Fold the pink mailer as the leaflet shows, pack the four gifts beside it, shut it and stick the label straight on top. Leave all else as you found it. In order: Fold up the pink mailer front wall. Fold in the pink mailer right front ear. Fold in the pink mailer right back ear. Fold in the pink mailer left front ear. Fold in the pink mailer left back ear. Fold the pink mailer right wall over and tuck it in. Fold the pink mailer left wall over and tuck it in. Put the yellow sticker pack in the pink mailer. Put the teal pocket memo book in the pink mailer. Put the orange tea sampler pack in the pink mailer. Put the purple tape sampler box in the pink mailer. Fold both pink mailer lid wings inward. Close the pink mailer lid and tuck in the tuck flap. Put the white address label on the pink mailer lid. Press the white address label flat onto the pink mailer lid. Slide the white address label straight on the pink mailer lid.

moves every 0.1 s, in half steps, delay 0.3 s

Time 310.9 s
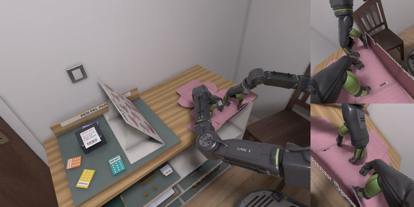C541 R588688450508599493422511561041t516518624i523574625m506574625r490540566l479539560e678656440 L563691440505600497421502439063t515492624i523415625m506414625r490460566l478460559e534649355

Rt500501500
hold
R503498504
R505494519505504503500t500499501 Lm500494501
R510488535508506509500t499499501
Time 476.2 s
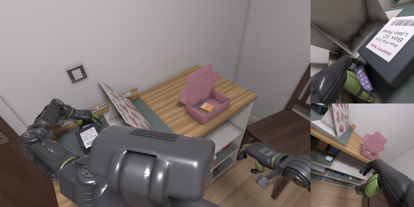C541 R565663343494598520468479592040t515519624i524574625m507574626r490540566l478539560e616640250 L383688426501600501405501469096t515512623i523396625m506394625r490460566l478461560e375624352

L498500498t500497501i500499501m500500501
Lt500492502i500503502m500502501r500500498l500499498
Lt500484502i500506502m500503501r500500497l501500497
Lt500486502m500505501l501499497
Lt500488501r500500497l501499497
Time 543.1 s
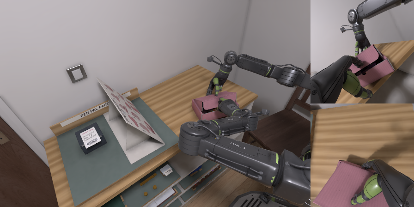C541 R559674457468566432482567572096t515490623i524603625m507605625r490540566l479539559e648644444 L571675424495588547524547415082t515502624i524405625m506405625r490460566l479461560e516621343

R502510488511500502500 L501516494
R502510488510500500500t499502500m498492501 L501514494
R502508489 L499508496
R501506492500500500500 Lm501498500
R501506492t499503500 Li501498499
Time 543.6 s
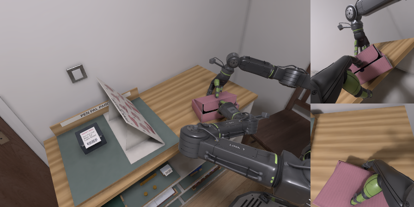C541 R559675456466571439481559579096t516489623i524603625m507603626r490540566l479539559e652646444 L571679423495588548524547415084t515502624i523403626m506405625r490460566l479461560e516624343

Rm497494500 Li501499499
Rt499505501
R501508492500498498500t499505501m497495501 L500500498e498492500
R500510490504498499500t499505501m498495501 L499502496i500499500
R502510489506498499500 L502502498
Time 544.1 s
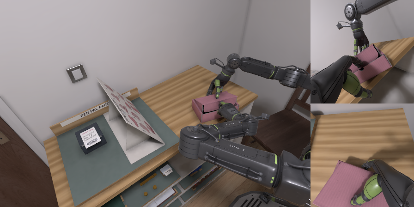C541 R559675456465572440481557580096t516490623i524603625m506602625r490540566l479539559e653646444 L571680422495588548524547415084t515502624i524403625m507405625r490460566l479461560e516625343

R502510489504500499500 L502500498i500499500m499497500
R503510491502500500500 L500498498i500499500
Rm499496501
Rt498505501 Lm500496500
Li500498500
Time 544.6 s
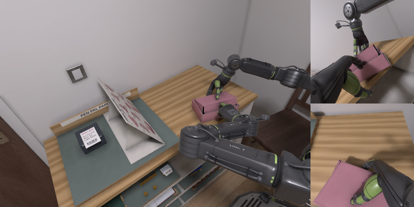C541 R559676456466574442479554582096t516490623i524603625m506602625r490540566l479539559e653647444 L572681421495588547524547415083t515502624i524404625m507406625r490460566l479461560e516625343

Lm500495500
Rt497505500
Lm500495499
Rm499496501
Rt496504501
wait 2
R501506492m500497501 Lm500494499
hold
Rt496504500
Li499498499
Rt495504500
R501506492504500499500r499500500 L502494489m499494499
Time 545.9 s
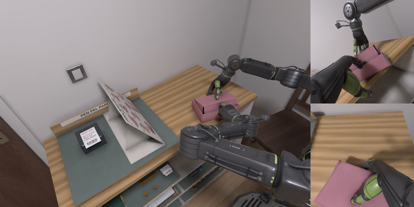C541 R559676456465574443480554582096t516491623i524603625m506603625r490540566l479539559e653647444 L572681421495588547524547415083t515502624i524404626m506405625r490460566l479461560e516625343

R501508492510500500500 L509494478
R503508491517500503500 L535504478i501499500m500496500
R503504493523500504500 L567520487i501501500m501503500e534528549
R503504495525498504500r501500500 L583530501m501504501e551540565
R503502495527498504500t498503500m500499500 L579532512m500504500e559544561
R503502495529498501500t498503501m500501500 L552520510e543530540
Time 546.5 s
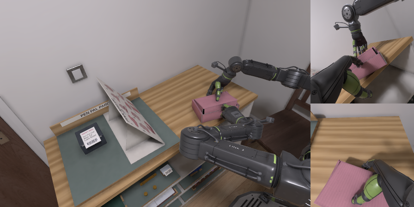C541 R559677455464578450479546586095t514493623i524603625m506602626r489540566l479539559e655647444 L577682418495588547524547415087t515502624i523403625m506399625r490460566l479461560e516627343

R502498498527498502500t499503501m500503499 L519506503m500501500e519510515
R500500498518498501500t499502500
R499500496508500501500t499502500
hold
Rt500503501
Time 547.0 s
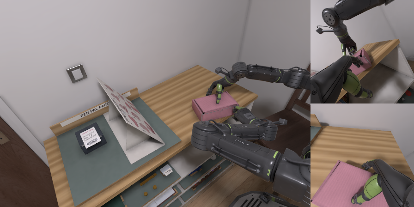C541 R560677455462587468476525594095t514493624i524603625m506602626r490540566l479539559e658648445 L590688420495588547524547415084t515502624i524404625m506404625r490460566l479461560e528635356

hold
hold
L497498496
Rt500502500
L497498496
hold
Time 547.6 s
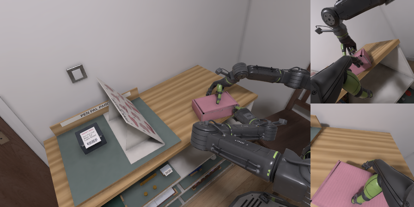C541 R560677455462587469477523594096t514493623i524603625m506603625r490540566l479539559e658648444 L590688420495588547524547415084t515502624i524404625m506404625r490460566l479461560e527635356

Rt501502500
hold
Rt501502501
hold
hold
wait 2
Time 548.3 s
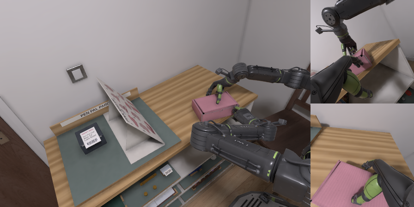C541 R560677455462587469476523594095t515493623i524603625m506603625r490540566l479539559e658648444 L590688419495588547524547415084t515502624i524404625m506404625r490460566l479461560e527635355

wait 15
Rt501501500
hold
hold
hold
hold
hold
hold
hold
hold
Rt500502500
hold
hold
hold
Rt499501500
hold
hold
hold
hold
hold
Rt499502501
R500498498506500499500
R499496496520498497500
R499496494532496495500
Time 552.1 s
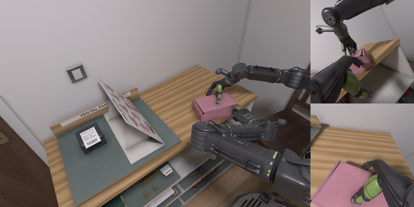C541 R560677455462587469477523594095t516493623i524603625m506603625r490540566l479539559e658648444 L590688419495588547524547415084t515502624i524404625m506404625r490460566l479461560e527635355

R499496492536498494500t498502500
R501496492534500495500
R501500494527500494500
R501502496519500495500
R501508496512500496500
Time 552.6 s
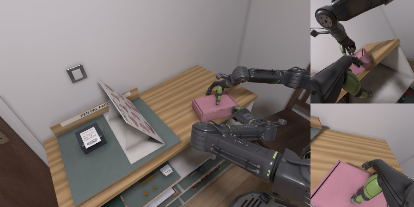C541 R559677454465593485476506597095t516493624i524603625m506603625r490540566l479539559e657648445 L590688419495588547524547415084t515502624i524404625m506404625r490460566l479461560e527635355

R500512498508500499500t496503500
hold
R502514498t495503500
hold
hold
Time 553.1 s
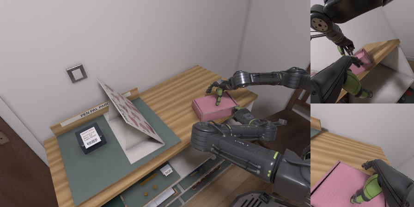C541 R559675454468595499476493597096t517492623i524603625m506603625r490540566l479539559e655647444 L590688419495588547524547415084t515502624i524404625m506404625r490460566l479461560e527635355

Rt495503500
Rt494503500
hold
hold
Rt494503500
hold
hold
Rt493503500
hold
hold
hold
hold
Rt493503500
hold
hold
Rt492503500
hold
Rt492504500
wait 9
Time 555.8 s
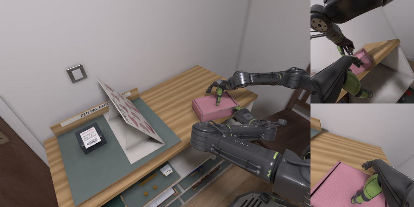C541 R559675454468595499476493597096t516492623i524603625m506603625r490540566l479539559e655647444 L590688419495588547524547415084t515502624i524404625m506404625r490460566l479461560e527635355

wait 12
Rt493503500
hold
hold
Rt494503500
hold
hold
Rt495503500
hold
hold
hold
Rt495503500
hold
Rt496503500
hold
Rt496502500
hold
hold
hold
hold
hold
hold
hold
hold
R502510498
R504496497
R506478499e503486506 L500498500
R514456502e510476511 L497498507496500501500
R523442502t501497500e516474512 L494498515494500499500
R531436503t502496500e520472511 L495496517493500497500
R533438505 L496496515496498499500
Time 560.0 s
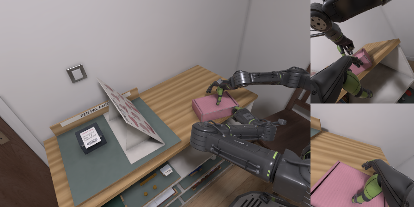C541 R560674454469595499476493597094t513494624i524603625m506603625r490540566l479539559e655646445 L590688420495588547524547415084t515502624i524404625m506404625r490460566l479461560e527635355

R521460503t502499500 L501498520498492500500
R506486499 L507498529500486500500
L510498535500484500500
L510498535500484500500
L507498533500484500500e533502527
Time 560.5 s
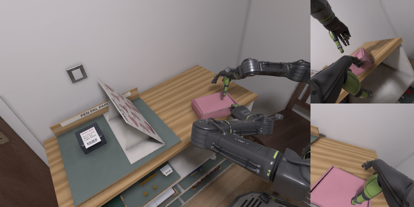C541 R567660456468595501476491597096t514491623i524603625m506603625r490540566l479539559e660639447 L589688424495590543525543413083t515502624i524404625m506404625r490460566l479461560e528633357

L505498532500484500500
L505498532502484500500
L505498534502484500500e533524517
L503498534500484500500e532536511
L502496528500484500500e532540507
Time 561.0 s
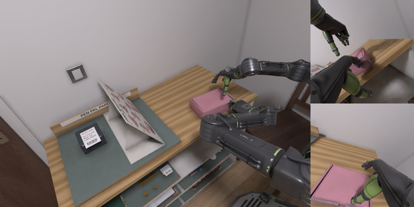C541 R567660456468595501476491597096t515491624i524603625m506603625r490540566l479539559e660639447 L591688434488591541539542418083t515502624i524404625m506404625r490460566l479461560e538636364

L510484500495490497500e518538497
L516474475491498495500e504536489
L512480476e501522492
hold
hold
